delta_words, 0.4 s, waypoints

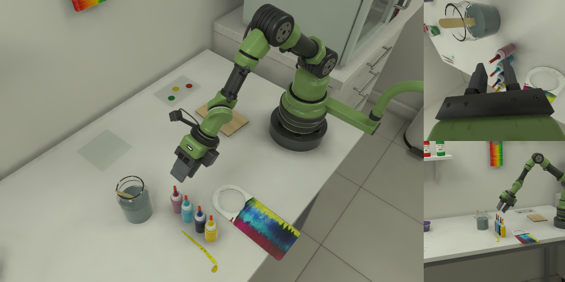R -68 634 438, -48 81 -34, 46 56 69, 32. Camera 775, 0 76 64, 100 0 0

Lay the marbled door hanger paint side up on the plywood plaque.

R right 38 down 37 away 14 tipaway 16 ccw 21 tipleft 9
